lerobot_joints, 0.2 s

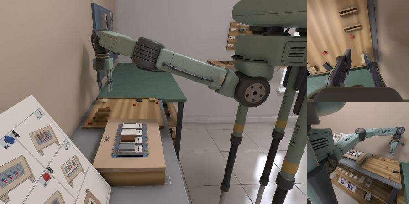R joints 10 108 96 60 71 95 43, 711 -419 106, -1 1 -100, 92 -39 -1, 36. Torso joints 591. Base. Camera 700 553 405, -23 -90 -37, -97 23 2
{"j1.pos": 10.4, "j2.pos": 107.9, "j3.pos": 96.1, "j4.pos": 59.7, "j5.pos": 71.2, "j6.pos": 94.5, "j7.pos": 43.3, "grip.pos": 30, "t1.pos": 590.7, "forward.pos": 0.0, "left.pos": 0.0, "turn_left.pos": 0.0}

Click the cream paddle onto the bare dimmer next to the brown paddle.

{"j1.pos": 20.6, "j2.pos": 104.6, "j3.pos": 98.9, "j4.pos": 45.5, "j5.pos": 73.1, "j6.pos": 94.1, "j7.pos": 40.5, "grip.pos": 30, "t1.pos": 590.7, "forward.pos": 0.0, "left.pos": 0.1, "turn_left.pos": 0.0}
